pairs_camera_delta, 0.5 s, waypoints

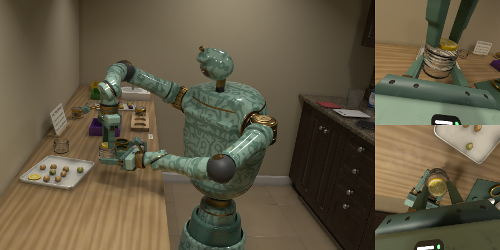R -304 66 1385, -10 94 32, -53 -32 78, 46. L -310 125 1405, -98 -4 21, 21 -30 93, 63. Base. Camera 1596, 10 -94 -32

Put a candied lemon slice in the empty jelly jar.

R: position x=+0 y=+4 z=+1 rotation rx=+0.0 ry=+0.0 rz=-0.1 grip=+15 | L: position x=+0 y=+0 z=+0 rotation rx=+0.0 ry=+0.0 rz=+0.2 grip=-10 | base forward=+0 left=+0 turn_left=+0.0
